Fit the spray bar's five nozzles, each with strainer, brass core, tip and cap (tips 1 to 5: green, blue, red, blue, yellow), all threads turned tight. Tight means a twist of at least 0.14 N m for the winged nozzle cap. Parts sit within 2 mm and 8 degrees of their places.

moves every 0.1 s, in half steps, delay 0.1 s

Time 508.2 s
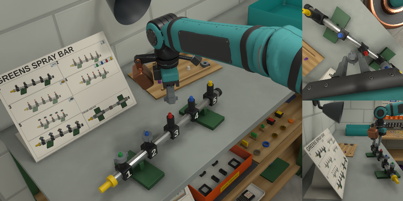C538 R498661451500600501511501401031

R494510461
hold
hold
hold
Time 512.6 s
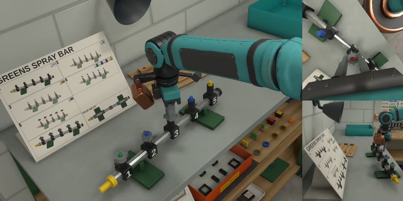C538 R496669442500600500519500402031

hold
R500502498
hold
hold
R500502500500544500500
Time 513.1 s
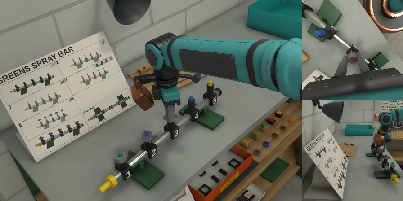C538 R496670442500600500519500402031

R500502500500588500500
R500502500500622500500
R500502500500636500500
R500502500500642500500
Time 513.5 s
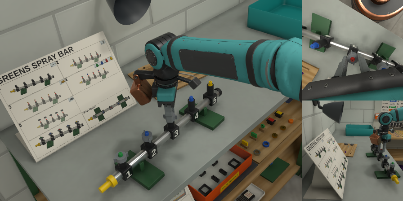C538 R496670442501600500475500403031

R502502499503644501500
R502502499503644501500
R500502500503644500500
R500502500500644500500
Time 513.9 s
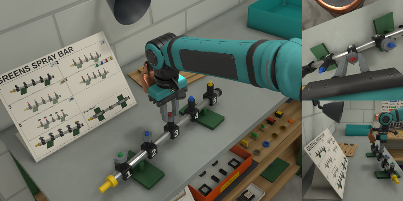C538 R496670442500600500414500449031

R500502500500644500500
R502502500500644500500
R502502500500644500500
R502502500500644500500
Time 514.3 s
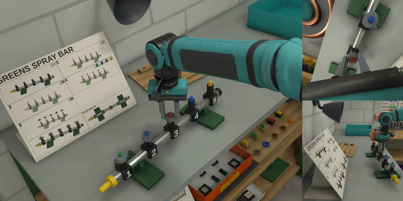C538 R496670442500600500403500524031

R502502499500644500500
R502502499499644498500
R501502499499638499500
R503502500501602498500
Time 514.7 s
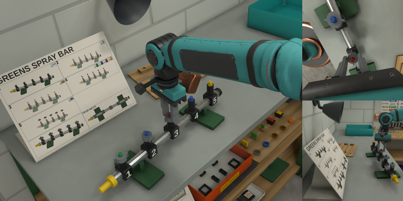C538 R496670442499600500449500586031

hold
hold
hold
hold
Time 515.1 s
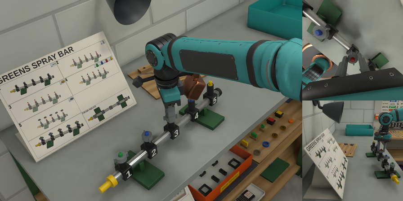C538 R496670442500600500480500598031

R502502500500502500500
hold
R502498498500500500500
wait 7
R502498498500500500520
hold
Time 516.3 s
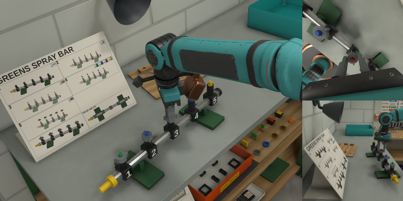C538 R496670442500600500481500598031

hold
hold
hold
R500498498500474500500
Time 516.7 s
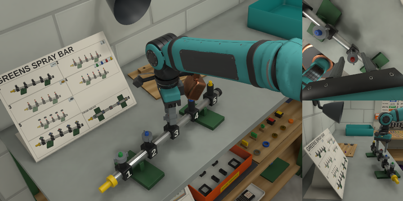C538 R496670442500600500481500598051

R500500500500432500500
R500500500500392500500
R502500501500370500500
R503500499500360500500
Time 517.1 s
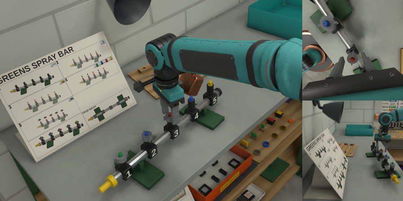C538 R496671442500600500447500585051

R501498498500358500500
R502498499500358500500
R501498497500358500500
R501498497501358502500
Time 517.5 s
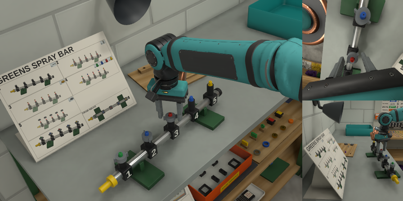C538 R496671442500600500403501523051

R502498498500358502500
R502498498500358502500
R502498499500356500500
R501498498500356500500
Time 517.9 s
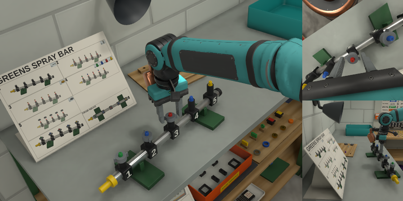C538 R496671442500600500415500447051

R501498498500356500500
R500498500500358500500
R502498499500358500500
R502498499500386500500
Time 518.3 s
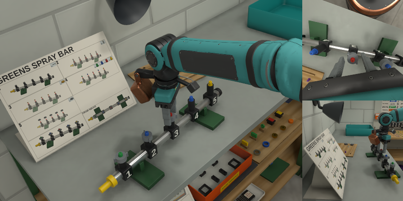C538 R496671442500600500477500403051

R502498498500428500500
R500498498500466500500
R500498498500488500460
R500498500500496500460
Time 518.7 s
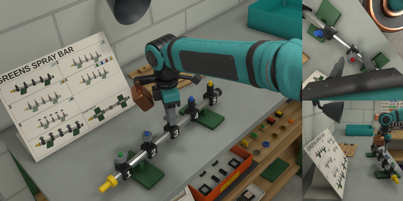C538 R496671442500600500518500402049

R502498500500500500461
hold
hold
hold
R502498498500542500500
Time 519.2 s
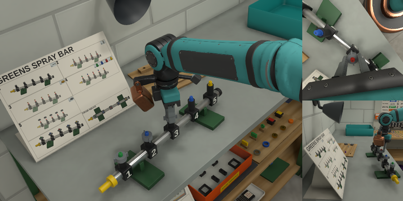C538 R496671442500600500519500402030

R502498498500586500500
R502498498500620500500
R502498500500634500500
R502498500500638500500
